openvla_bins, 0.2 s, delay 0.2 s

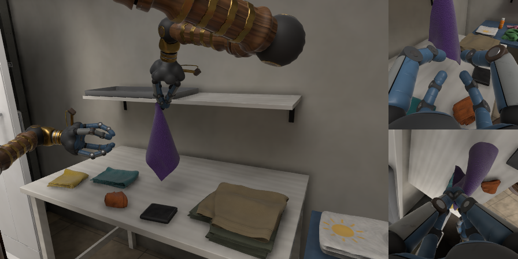R -115 -109 1036, -13 78 61, -69 37 -62, 0, tips 0 -7 182, 10 1 183, 3 13 182, -12 1 181. L -341 47 1041, 99 8 6, 9 -50 -86, 44, tips 0 32 179, 32 0 179, 0 -32 179, -32 0 179. Base. Camera 545, -3 -97 -25

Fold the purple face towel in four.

128 128 128 128 128 128 0 128 128 128 128 128 128 128 128 128 128 128 128 128 128 128 128 128 128 58 128 128 128 128 128 128 128 128 128 128 128 128 128 128 128
